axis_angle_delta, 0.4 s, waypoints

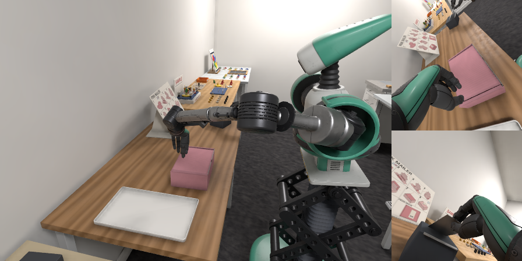R 448 -625 910, 83 -36 -42, 38 -17 91, 0, tips 16 41 123, 21 51 125, 4 53 125, -12 52 121, -27 49 110. L 557 110 950, -1 0 -100, -13 99 1, 15, tips 15 -32 125, 21 -62 125, 4 -62 126, -12 -62 121, -28 -65 109. Base. Camera 294 954 1437, 23 -89 -40, -97 -25 1

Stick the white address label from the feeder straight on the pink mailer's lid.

right position: -0.5 0.9 4.2; rotation: -0.38 -0.92 0.03 7.2; thumb: -0.1 0.8 -0.3; index: -0.1 -0.8 -0.3; middle: 0.0 -0.2 -0.2; ring: 0.0 0.0 0.0; little: 0.0 0.0 0.0
left position: 0.0 0.0 0.0; gripper: 1.5; thumb: 0.0 0.0 0.0; index: 0.0 -0.1 0.1; middle: 0.0 0.0 -0.1; ring: 0.0 0.0 0.0; little: 0.0 0.1 0.0
base: 0.0 0.0 0.0
